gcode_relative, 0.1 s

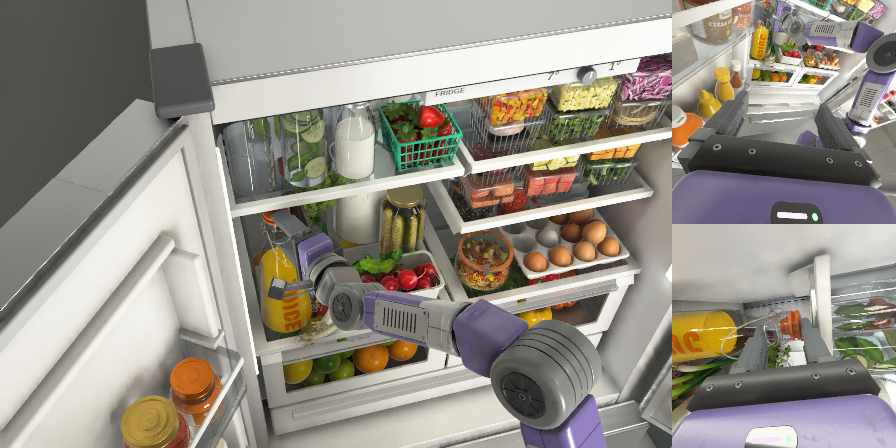R 652 -401 269, 90 -42 -13, 12 -6 99, 47. L 327 99 376, 30 -85 -43, -89 -41 20, 94. Camera 170 217 1073, 37 -60 -71, -86 -51 -1

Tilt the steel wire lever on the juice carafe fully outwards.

T1 G91 G1 X-3.1 Y1.5 Z0.5 A0.0 B0.0 C0.0 S50.7
